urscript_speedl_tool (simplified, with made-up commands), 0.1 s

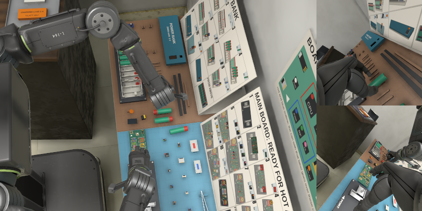R -58 1205 310, 0 100 0, -7 0 100, 81, tips 13 -10 103, 18 89 104, 3 90 105, -11 90 102, -24 88 86. L 21 1255 604, 0 100 0, 14 0 -99, 16, tips 12 -19 105, 13 -59 105, 5 -36 62, -8 -34 55, -18 -33 50. Base. Camera 2140, 1 92 40, 100 -1 0

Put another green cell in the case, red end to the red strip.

right: speedl(in_tool([0.000, 0.000, 0.000, 0.00, 0.00, 0.00]), a=5)
right: rq_move(0)
right: set_thumb([0.000, 0.000, 0.000])
right: set_index([0.000, 0.000, 0.000])
right: set_middle([0.000, 0.000, 0.000])
right: set_ring([0.000, 0.000, 0.000])
right: set_little([0.000, 0.000, 0.000])
left: speedl(in_tool([0.007, -0.003, 0.028, 0.00, 0.00, 0.00]), a=5)
left: rq_move(225)
left: set_thumb([0.000, -0.020, 0.000])
left: set_index([0.000, 0.020, 0.000])
left: set_middle([0.000, 0.000, 0.000])
left: set_ring([0.000, 0.000, 0.000])
left: set_little([0.000, 0.000, 0.000])
set_base([0.000, 0.000, 0.00])
